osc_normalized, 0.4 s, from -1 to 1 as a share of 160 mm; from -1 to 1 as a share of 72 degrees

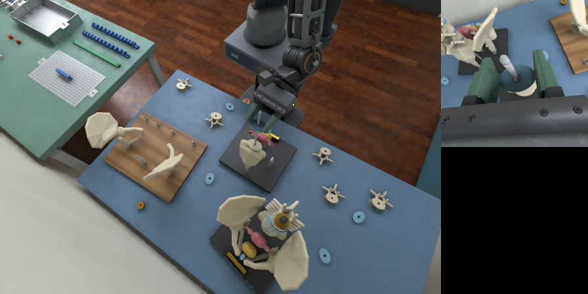R 428 234 344, 87 -2 -50, -2 -100 0, 46. Base. Camera 696 382 868, -26 -31 -91, -65 76 -7

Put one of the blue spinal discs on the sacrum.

[-0.007, 0.003, -0.482, 0.000, 0.000, 0.000, 0.24, 0.000, 0.000, 0.000]
